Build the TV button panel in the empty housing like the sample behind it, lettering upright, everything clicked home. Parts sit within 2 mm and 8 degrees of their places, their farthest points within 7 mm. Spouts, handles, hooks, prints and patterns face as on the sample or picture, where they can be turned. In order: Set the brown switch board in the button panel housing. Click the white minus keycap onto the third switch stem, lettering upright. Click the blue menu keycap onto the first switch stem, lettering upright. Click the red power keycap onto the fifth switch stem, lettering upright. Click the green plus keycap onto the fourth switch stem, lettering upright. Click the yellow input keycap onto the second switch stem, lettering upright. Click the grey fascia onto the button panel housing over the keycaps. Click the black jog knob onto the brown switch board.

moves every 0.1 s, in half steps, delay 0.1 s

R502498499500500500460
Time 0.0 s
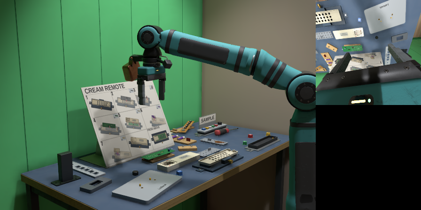C510 R495560592500600500443500418110

R507502510500500500460
R516508529502498501460
R529520558503496503460
R543530586506494507460
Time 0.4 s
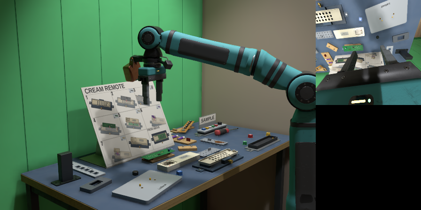C510 R496561595500600500443500418058

R551538608509494510469
R555544622511494511500
R556546628514494513500
R555546630514492513500
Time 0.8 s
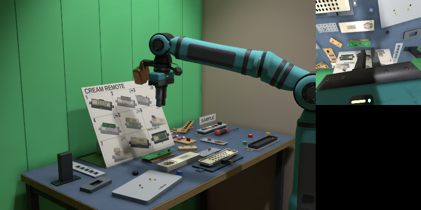C510 R505568615494600505446501416016

R553546631514492513500
R553546631514492513500
R551546631514494515500
R549546632514494515500
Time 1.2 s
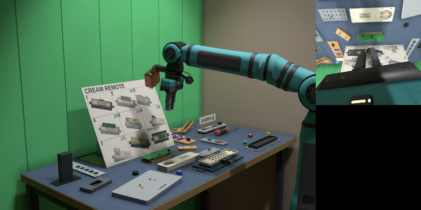C510 R513576636486598512450503414016

R547546632514494513500
R545548633513492511500
R544548635511492509500
R542548636508492508500
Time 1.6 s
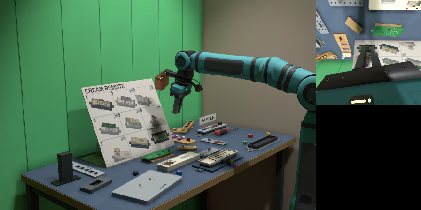C510 R521585658479596517453506412016

R538546635508492506500
R534546636505492505500
R529548635505492503500
R526548638
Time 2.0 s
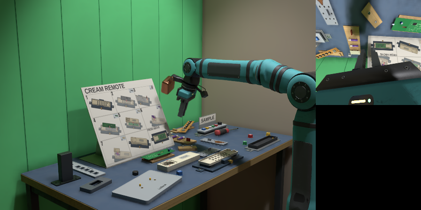C510 R526591678475595519457507410016

R522548637502494501500
R517546636502492499500
R513546637502492499500
R509544637502492499500
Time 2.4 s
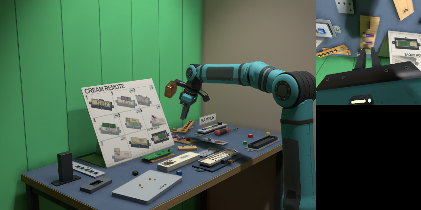C510 R529600701474595519460507408016

R507546637502492499500
R507546635502492501500
R506544633504492501500
R507542629505494503500
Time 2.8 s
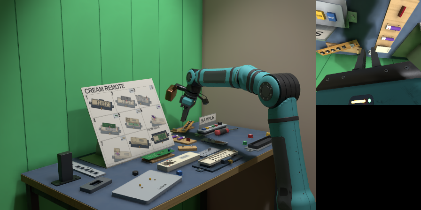C510 R531608724473595518465507407016

R505538607505494503500
R506532579
R503522547
R502508520502500501500
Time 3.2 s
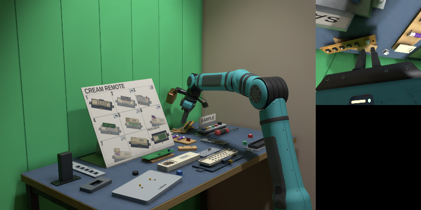C510 R532615742471594519468509406016

hold
hold
hold
hold
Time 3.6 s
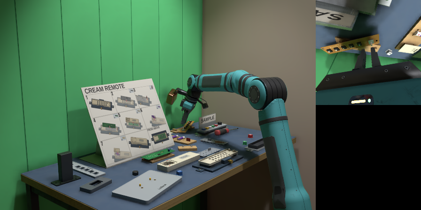C510 R532615743470594519468509406016

hold
hold
R501496496
R501494496
hold
R501494496
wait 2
R498500492
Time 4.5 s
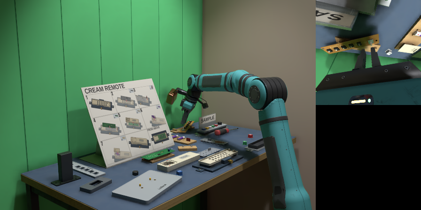C510 R532615743470594519468509406016

R496506487
R493514483
R496522485
R497528490
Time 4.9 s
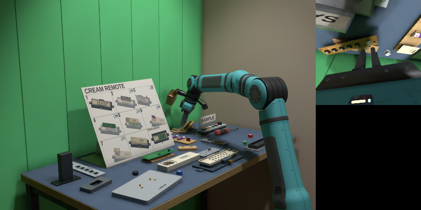C510 R531617741470594519468509406016

R498528494
R499520496
hold
R501500498
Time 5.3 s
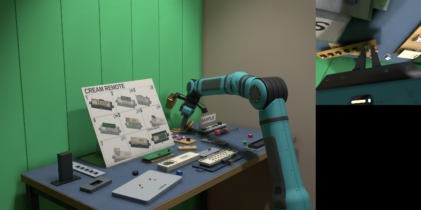C510 R531622741470594519468509406016

R501498498500500500484
hold
hold
hold
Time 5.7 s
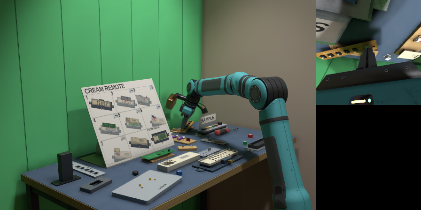C510 R531622741470594519468509406004

R501494498
R501478498
R501458498
R507440494500508500500
R512432492500520500500
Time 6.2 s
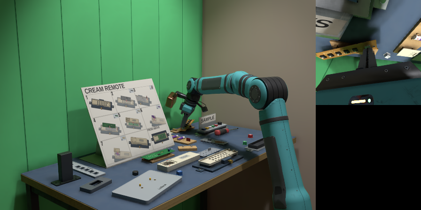C510 R531617741471594519467509406004

R525424487500540500500
R536414482500560500500
R551408473500574500500
R560406469500584500500
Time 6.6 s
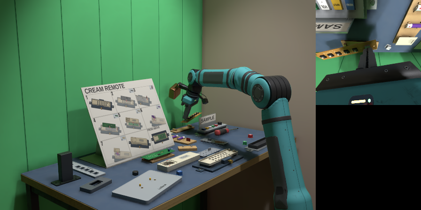C510 R536604738477594526441508419004

R568408469500586500500
R574412467500588500500
R581422463498588501500
R588434459498588499500
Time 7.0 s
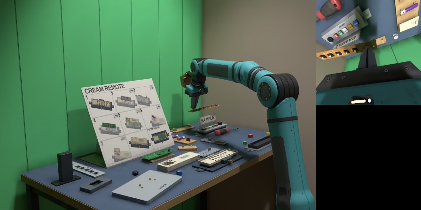C510 R546591734490594533413507452004

R595450455498588499500
R601466453498586499500
R604482450500586500500
R606496450500588500500
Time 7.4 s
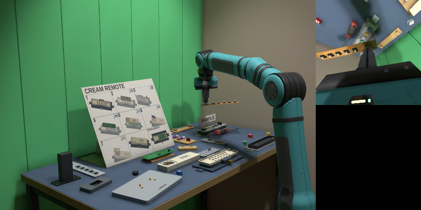C510 R562584727506594533400506500004

R606508450500588500500
R606516450498588501500
R605524452498588501500
R605530452498588501500
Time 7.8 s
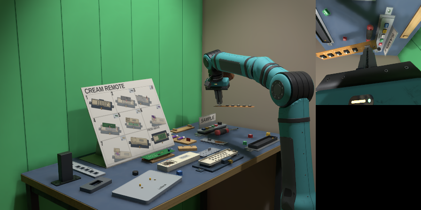C510 R581586718521595525416505554004

R602536451498588501500
R601540451498586501500
R601542453498586501500
R601542453498588501500
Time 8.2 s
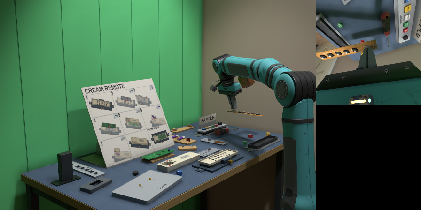C510 R598592711529595512452504588004

R599544454498588501500
R599544452498588501500
R599546452500588500500
R599546454500588500500
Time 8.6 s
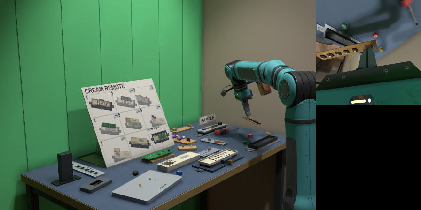C510 R612598704530595498494504600004

R597548454500588500500
R593550455500586500500
R582554460500578500500
R566554467500568500500
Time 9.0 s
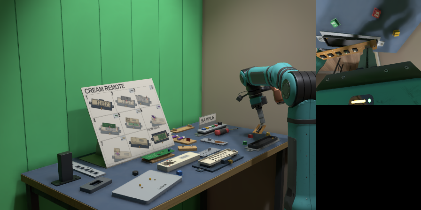C510 R628607697526595484543503590004

R544550477500548500500
R523542487500530500500
R510528493
hold
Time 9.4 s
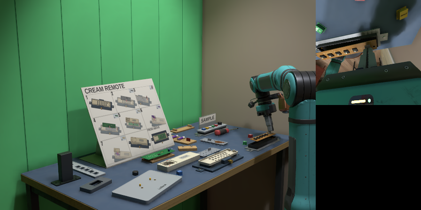C510 R635616694520595478566503575004

hold
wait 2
R501504498498500501500
R501510498
R502512499
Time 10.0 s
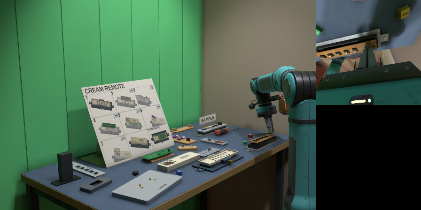C510 R635617694520595477567504574004

R502506499502500499500
R502502499503500497500
R501500498505500496500
R503500495
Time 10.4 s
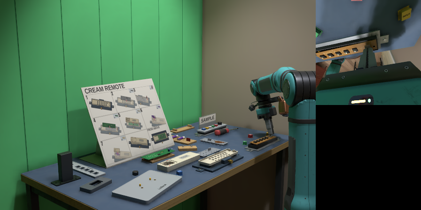C510 R635619694521595478567503574004

R503500495501500498500
R503500495495500491500
R499502498490500486500
R499508498488500487500
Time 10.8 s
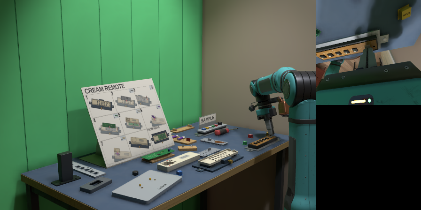C510 R636619694522595479567501574004

R498514499
hold
R499504496
hold
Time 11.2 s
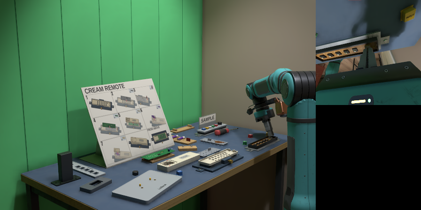C510 R635621694528592474567501574004

hold
hold
R501500498500500500513
R501498498
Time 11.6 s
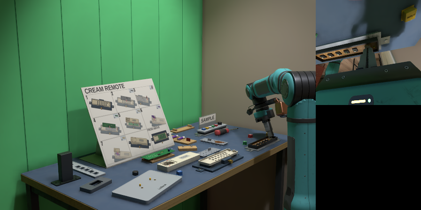C510 R635621694528592474567501574004

hold
R499496498
R499494498
R496480499
R488464501502496501512
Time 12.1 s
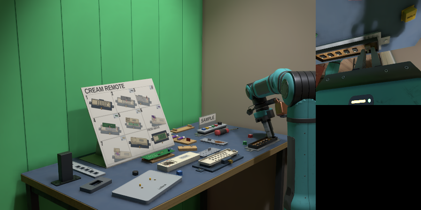C510 R635621694528592474567501574017

R457450510507488504500
R424446519513478509500
R395450527520470513500
R384458530525466514500
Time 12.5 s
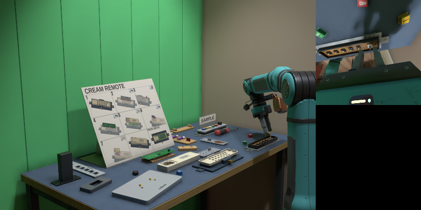C510 R628614696527594480561499579029

R380466531528464517500
R381470533530464517500
R382472533530466519500
R382472533531466521500
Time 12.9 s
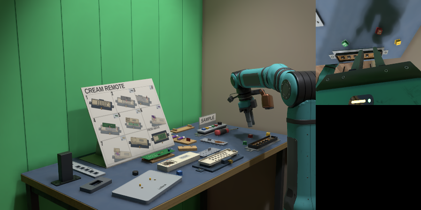C510 R610609701522597497547492588029

R382474533529466523500
R379478534527464524500
R373484535523464523500
R367488537517462524500
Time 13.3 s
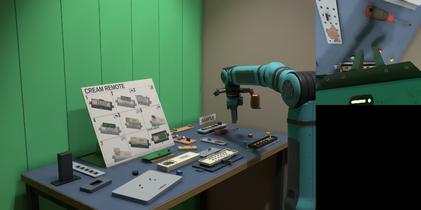C510 R591605707510598516530482594029

R365492538510462522500
R365498538504462522500
R365504538497462518500
R365510538492462515500
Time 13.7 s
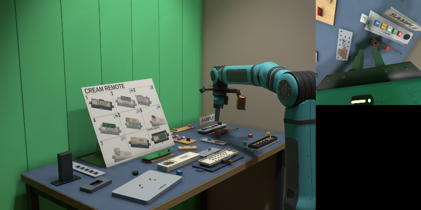C510 R566604714492597523510478597029

R365516538485462513500
R365520538482462509500
R367524537479462506500
R367528537478462504500
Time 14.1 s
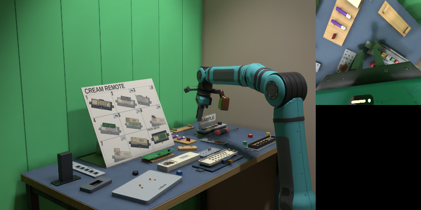C510 R544606721482598512490486598029

R368530535478462504500
R370530534480464503500
R376532532483466507500
R388536529488468508500
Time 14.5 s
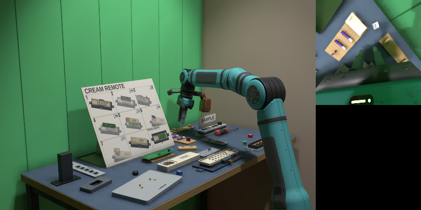C510 R525611727480598498471496596029

R417538521492476508500
R447536513496484507500
R476524505
hold
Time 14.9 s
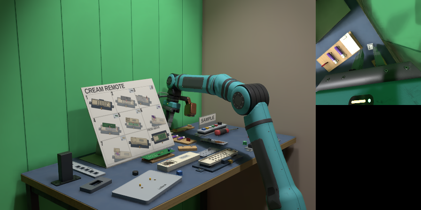C510 R509618731478597489456501590029

hold
hold
R501498498
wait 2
R501512498500500500496
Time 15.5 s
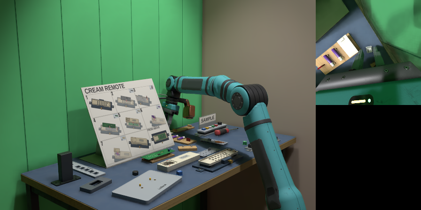C510 R508619732477597488456500590029

R502526499
R502534499
R500530500
R499518498
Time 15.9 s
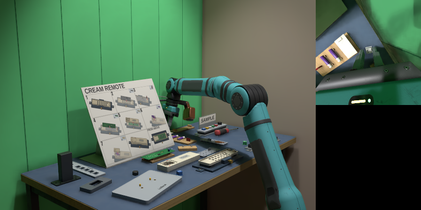C510 R508623732477597488456500590025

hold
hold
R501496498500502500476
hold
